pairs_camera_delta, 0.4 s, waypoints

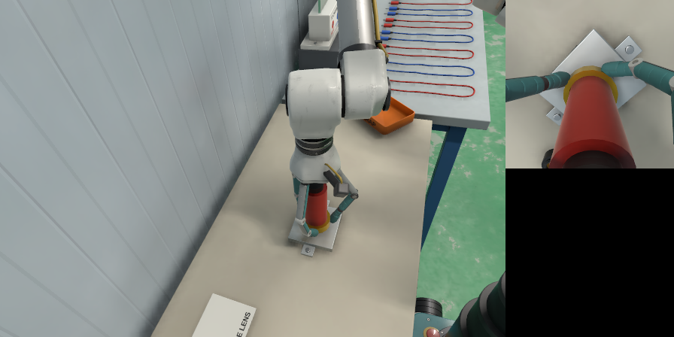R 129 101 698, 15 69 70, -98 1 20, 49, tips 0 -30 198, 30 3 198, -18 28 198. Camera 614, -15 -69 -71

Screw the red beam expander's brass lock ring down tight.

position x=-2 y=-1 z=+0 rotation rx=+1.4 ry=+5.4 rz=+5.4 grip=-16 thumb thumb_x=+1 thumb_y=+23 thumb_z=-6 index index_x=-41 index_y=+12 index_z=-10 middle middle_x=+14 middle_y=-47 middle_z=-13
